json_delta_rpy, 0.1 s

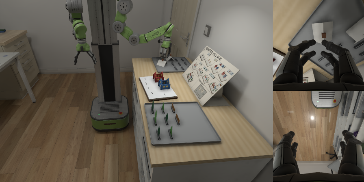R 367 -125 1006, 0 0 -100, 0 100 0, 126, tips 18 -74 147, 18 74 147, -18 74 147, -18 -74 147. L 182 555 961, 0 0 -100, -68 73 -1, 15, tips 19 15 146, 18 -16 147, -18 -15 147, -18 15 146. Base. Camera 1531 128 1524, -82 10 -57, 11 99 3

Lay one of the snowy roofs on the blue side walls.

{"left": {"position": {"x": -5.3, "y": 2.2, "z": -3.7}, "rotation": {"roll": 0.2, "pitch": 0.3, "yaw": 1.6}}}
